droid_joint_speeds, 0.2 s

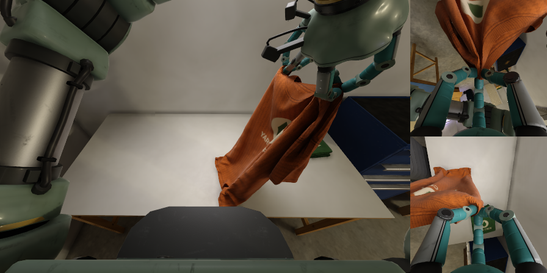R joints 128 45 -100 87 -100 110 -143, 529 -245 1372, 22 21 -95, 87 -48 10, 1, tips 0 -12 145, 3 4 142, -7 3 143. L joints 120 -5 -71 92 -100 84 89, 339 -246 1412, 13 -59 -80, 99 14 5, 3, tips 0 11 144, 9 -2 143, -7 -3 143. Torso joints 509. Base. Head 0 48. Camera 106 -3 1542, 67 0 -75, 0 -100 0

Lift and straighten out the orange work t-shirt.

[-0.05, 0.16, -0.05, 0.05, -0.03, -0.04, -0.10, 0.92, 0.000, 0.000, 0.000, 0.000, 0.000, 0.000, 0.000, 0.000, 0.000, -0.09, -0.15, -0.05, -0.07, -0.09, -0.13, 0.10, 0.93, 0.000, 0.000, 0.000, 0.000, 0.000, 0.000, 0.000, 0.000, 0.000, 0.000, 0.000, 0.000, 0.00, 0.00, 0.00]
